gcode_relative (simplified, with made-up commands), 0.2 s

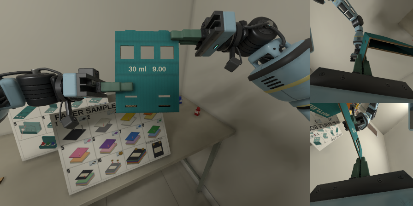R 530 -74 499, 0 100 1, -81 -1 58, 2. L 465 47 391, -1 -100 0, 87 -1 -49, 2. Base. Head -3 30. Camera 192 -5 502, 86 -4 -51, -5 -100 0

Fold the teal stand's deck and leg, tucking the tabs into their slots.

T1 G91 G1 X-2.4 Y0.1 Z-0.4 A-0.2 B8.3 C0.3 S0.5
T2 G91 G1 X-1.9 Y0.2 Z-0.1 A-0.2 B-7.4 C0.0 S0.0
